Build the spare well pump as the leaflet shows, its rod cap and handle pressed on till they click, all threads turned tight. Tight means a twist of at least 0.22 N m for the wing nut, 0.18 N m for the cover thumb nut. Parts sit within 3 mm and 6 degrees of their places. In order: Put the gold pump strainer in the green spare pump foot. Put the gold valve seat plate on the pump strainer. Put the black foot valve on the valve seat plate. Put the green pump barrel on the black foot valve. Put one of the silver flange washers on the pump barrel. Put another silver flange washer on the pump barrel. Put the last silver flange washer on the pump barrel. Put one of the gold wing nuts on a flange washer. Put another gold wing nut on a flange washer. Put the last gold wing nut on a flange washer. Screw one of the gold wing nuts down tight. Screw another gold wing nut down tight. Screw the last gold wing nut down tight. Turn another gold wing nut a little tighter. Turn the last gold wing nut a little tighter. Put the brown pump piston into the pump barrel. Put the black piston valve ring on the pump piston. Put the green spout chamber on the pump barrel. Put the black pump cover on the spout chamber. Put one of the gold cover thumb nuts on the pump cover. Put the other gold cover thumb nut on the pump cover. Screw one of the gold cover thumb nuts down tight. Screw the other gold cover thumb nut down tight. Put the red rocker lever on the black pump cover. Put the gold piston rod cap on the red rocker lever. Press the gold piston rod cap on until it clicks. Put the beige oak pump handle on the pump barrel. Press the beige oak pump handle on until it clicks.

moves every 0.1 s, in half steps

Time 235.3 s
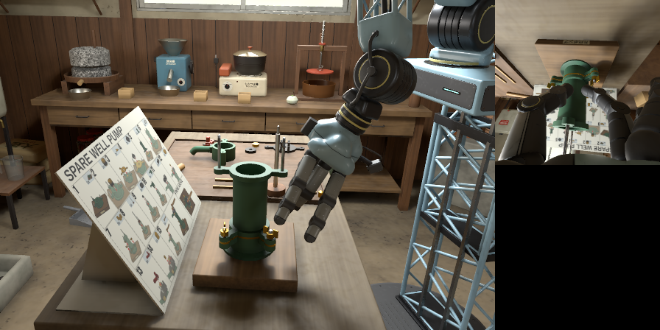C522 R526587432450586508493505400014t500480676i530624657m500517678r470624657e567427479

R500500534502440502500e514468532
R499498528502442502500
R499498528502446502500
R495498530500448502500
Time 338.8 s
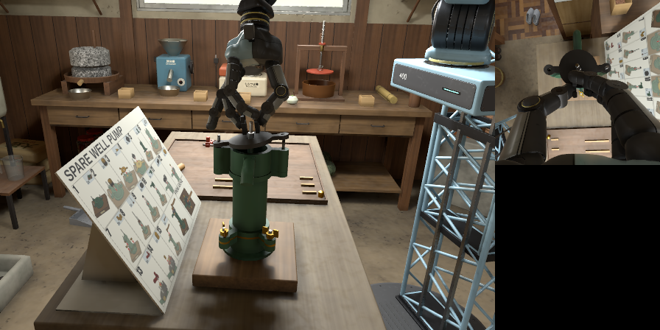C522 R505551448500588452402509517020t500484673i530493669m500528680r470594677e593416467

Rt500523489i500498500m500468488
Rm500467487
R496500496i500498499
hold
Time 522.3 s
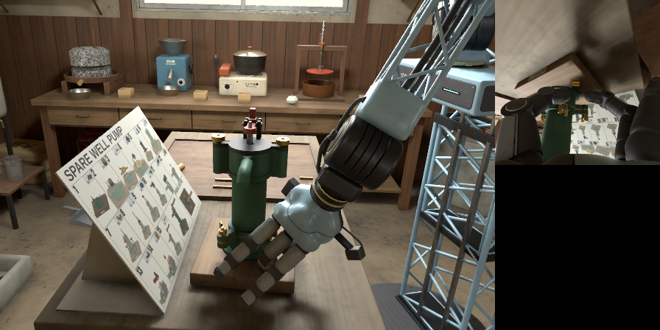C522 R517606409464587534432501427024t500475658i530623658m500522660r470625657e604458426

R497514506i500502498
R500504502
Ri500503497
hold
hold
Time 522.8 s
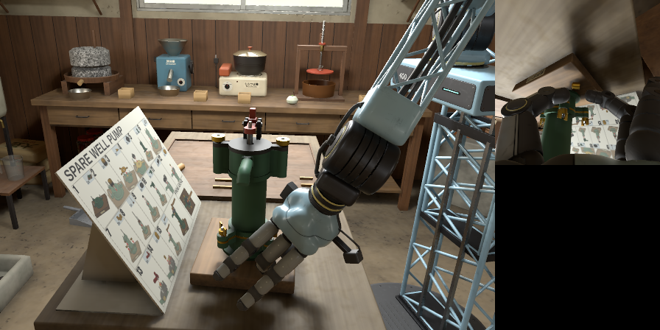C522 R517609409464587534432500426024t500475658i530622659m500523660r470625657e603459426

R491510511500506500500t500499500m500501500
R482522520500512500500
R479530522500510500500
R484526516
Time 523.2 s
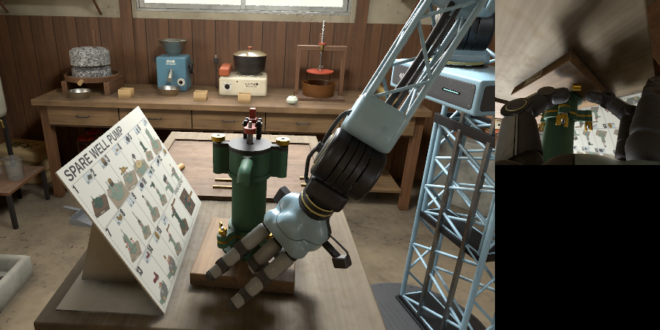C522 R514613413466587536428500431025t500475658i530622659m500523660r470625657e600463425

R490522513
R493518509
R496510504
hold
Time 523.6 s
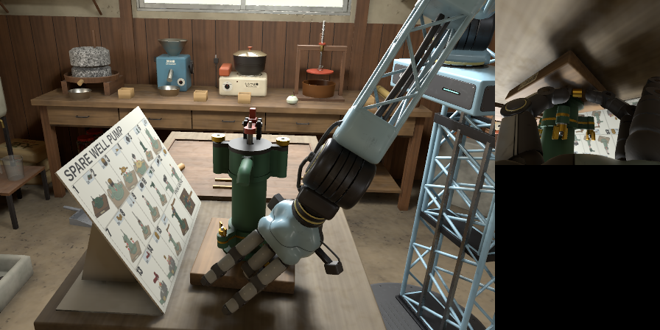C522 R512617414466587536428500431026t500475658i530622659m500523660r470625657e598466425

hold
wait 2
Rt500504500i500503497m500497500
Rt500506500m500493500
Rm500494500
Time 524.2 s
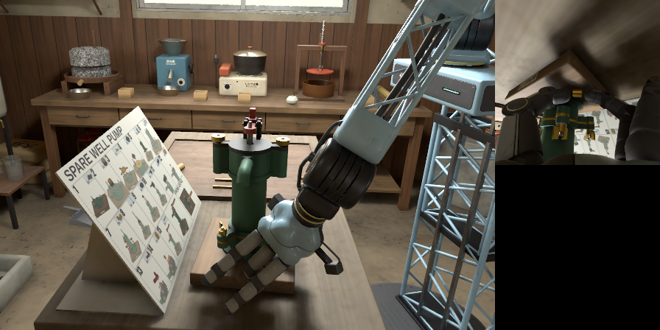C522 R512616414466587536428500431020t500477658i530622660m500521660r470625657e598466425

Rt500504500i500503497m500495500
Rt500503500m500499500
Rt500499499i500503497m500498499r500499501
Rt500501498i500500499m500495497r500496504
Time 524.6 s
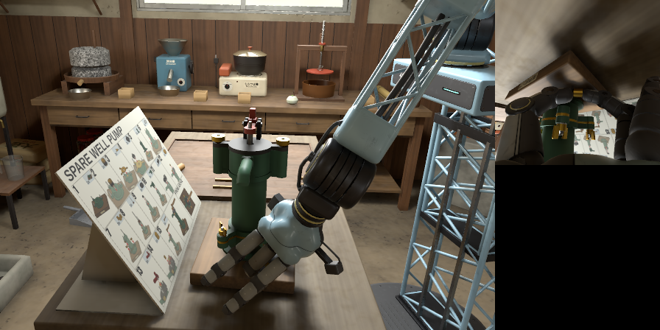C522 R512616414466587536428500431015t500480658i530621661m500518660r470625657e598466425

Rt500502497i500496503m500492496r500493506
R500496500i500494505r500491507
R504490496t500504498i500495504r500491507
R509482493i500496503m500494498r500494504
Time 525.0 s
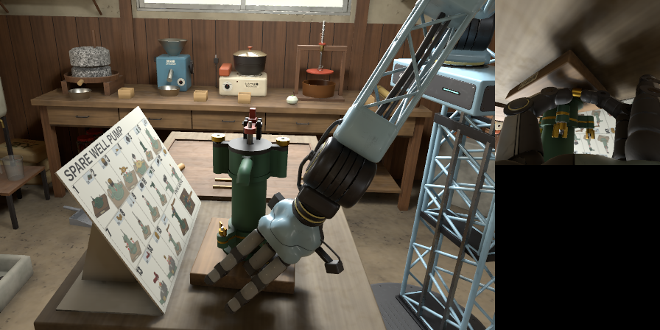C522 R512616414466587536428500431012t500480657i530613667m500515659r470612668e598465425

R511476489t500504499i500496502r500497502
R514470485i500497502
R518466482t500505498i500498501m500493497
R516472484i500495503
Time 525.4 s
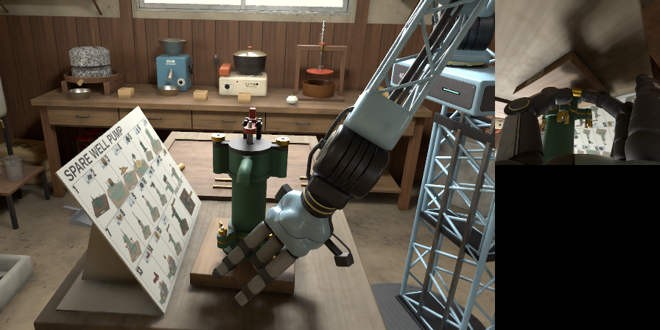C522 R515609411465587536428500431011t500480657i530609670m500515660r470605672e602461426

R509482491
R504494496
Ri500497502r500502498
hold
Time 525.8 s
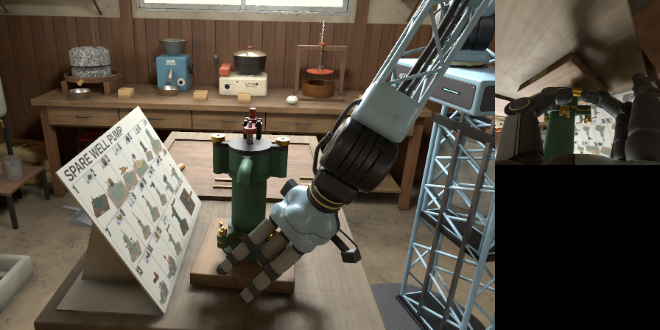C522 R517607409466587536428500431011t500480657i530604673m500515660r470605672e603459426

hold
hold
R516492500i500501499
R536482498
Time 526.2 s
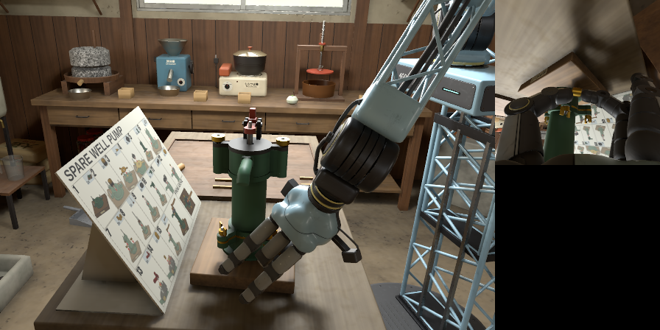C522 R518607409466587536428500431011t500480657i530602674m500515660r470602674e604459426

R556478502498504500500e540470501
R565480514496508498500i500498501e540462507
R572486524494510495500e535458512
R573488535493512495500
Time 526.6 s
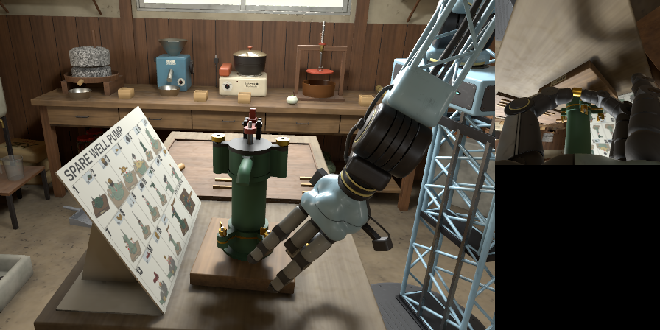C522 R532603412468588535425499434011t500480657i530602674m500515660r470602674e612451427

R574492543493512493500i500498501
R571498548493514493500
R560500557493514493500
R551500568491516493500i500498501
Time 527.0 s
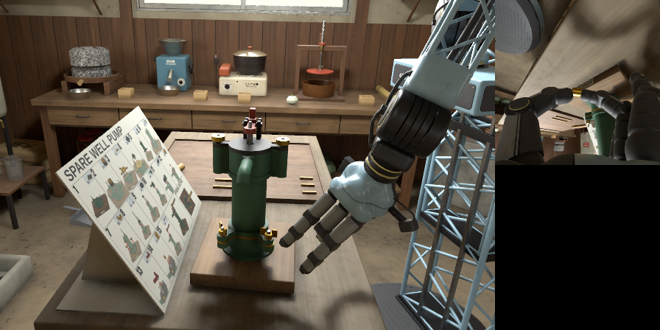C522 R547602422475591532419498442011t500480657i530600674m500515660r470601674e617441432

R533500578491516495500
R519500583491516495500
R502500585489516493500
R490502587489516493500
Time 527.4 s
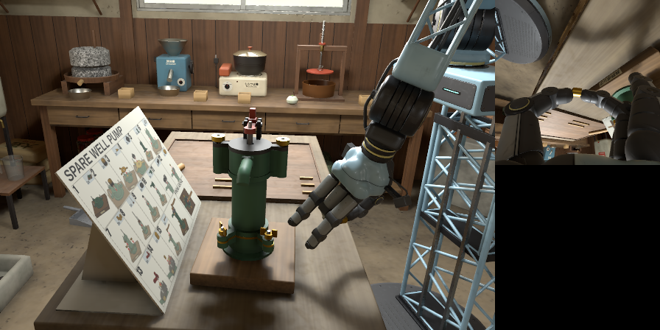C522 R552603439482595527412497452011t500480657i530599675m500515660r470601674e611433440

R484502589489516495500
R484502585488518497500
R482502585488518497500
R478502584489516495500
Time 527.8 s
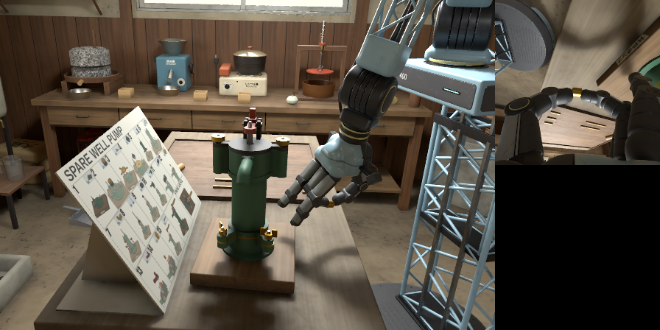C522 R549603458487597520407495464011t500481657i530599675m500515660r470601674e597428451

R476502582488516497500
R477504576488516497500
R478506570490514497500
R476506568490512499500
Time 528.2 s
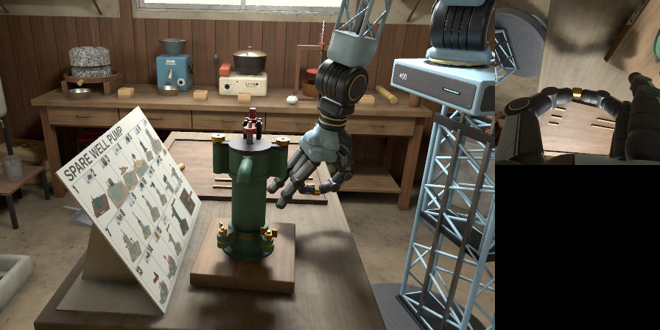C522 R544604475492599513403495475011t500481657i530599675m500515660r470601674e580425466

R476506566490512499500
R476504566492512499500
R474506565492512499500
R474508565492512499500
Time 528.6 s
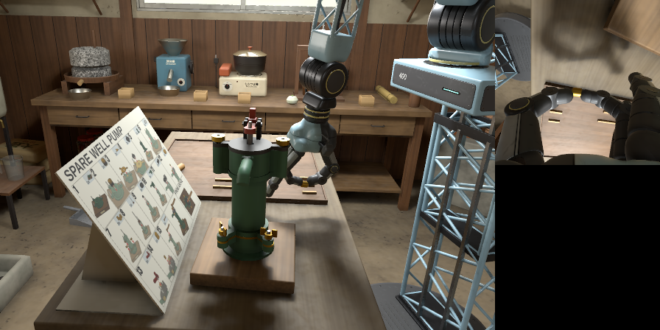C522 R539606489493599508402494484011t500481657i530599675m500515660r470601674e567424483

R476508568492510499500
R474508569492510499500
R474514569492510499500
R474520569492510501500
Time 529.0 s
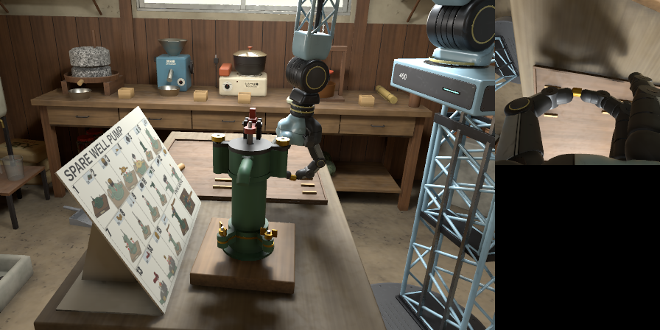C522 R533608504494600503401494492011t500481657i530599675m500515660r470601674e556425502

R475526564494508501500
R480530552496504500500
R486530537498502500500
R489526523
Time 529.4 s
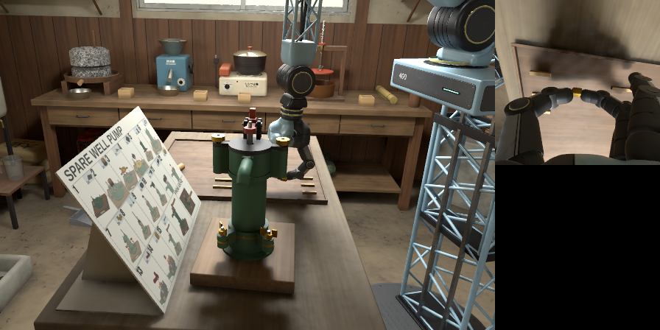C522 R529614515494600499400494496011t500481657i530599675m500515660r470601674e548431517

R497516512
R500506504
hold
R500500500
hold
